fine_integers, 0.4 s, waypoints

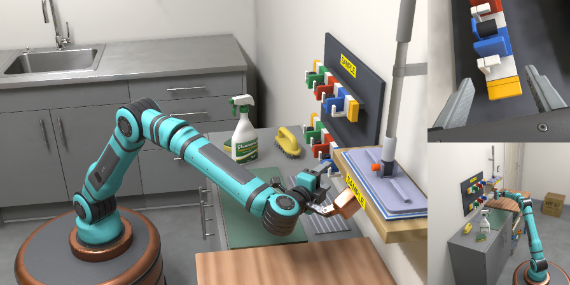R 807 -554 999, 74 67 1, -1 0 100, 64. Base. Camera 385 -1684 1730, 9 88 -46, 99 -12 -5
80670,-55429,99939,7591,17134,17295,6388,0,0,0

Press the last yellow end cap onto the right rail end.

76191,-55239,99922,7594,17273,17165,11000,2,1,-1
